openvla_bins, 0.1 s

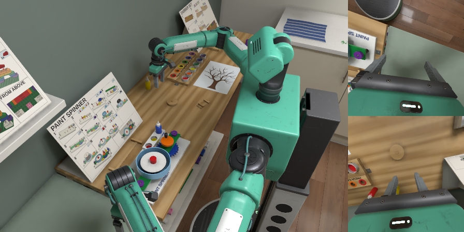R -77 -175 1527, 1 73 68, -48 60 -64, 47. L -151 338 979, 1 73 68, -31 65 -70, 110. Base. Camera 1050, 0 -73 -68

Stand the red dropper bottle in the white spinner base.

128 114 142 128 130 130 109 128 128 128 128 128 128 255 128 128 128
